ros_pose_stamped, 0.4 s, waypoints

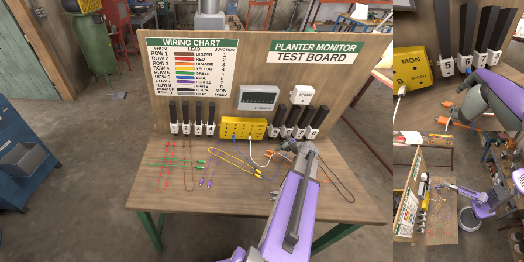R 621 -438 943, 45 37 -82, 60 -80 -3, 14, tips 15 24 122, 15 71 123, 7 35 85, -8 31 78, -18 32 69. Base. Camera 37 153 1692, 73 -14 -67, -19 -98 0
pose: {position: {x: 0.6210, y: -0.4383, z: 0.9430}, orientation: {x: -0.906, y: -0.295, z: -0.283, w: 0.111}}
gripper: {position: 0.0138}
thumb: {thumb_x: 0.0145, thumb_y: 0.0240, thumb_z: 0.1222}
index: {index_x: 0.0151, index_y: 0.0706, index_z: 0.1231}
middle: {middle_x: 0.0066, middle_y: 0.0352, middle_z: 0.0854}
ring: {ring_x: -0.0083, ring_y: 0.0308, ring_z: 0.0777}
little: {little_x: -0.0181, little_y: 0.0319, little_z: 0.0692}
base: {forward: 0.0000, left: 0.0000, turn_left: 0.000}

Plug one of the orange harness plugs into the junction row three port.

pose: {position: {x: 0.6128, y: -0.4508, z: 0.9154}, orientation: {x: -0.872, y: -0.373, z: -0.289, w: 0.133}}
gripper: {position: 0.0139}
thumb: {thumb_x: 0.0147, thumb_y: 0.0241, thumb_z: 0.1222}
index: {index_x: 0.0151, index_y: 0.0705, index_z: 0.1232}
middle: {middle_x: 0.0065, middle_y: 0.0356, middle_z: 0.0868}
ring: {ring_x: -0.0083, ring_y: 0.0310, ring_z: 0.0782}
little: {little_x: -0.0180, little_y: 0.0321, little_z: 0.0703}
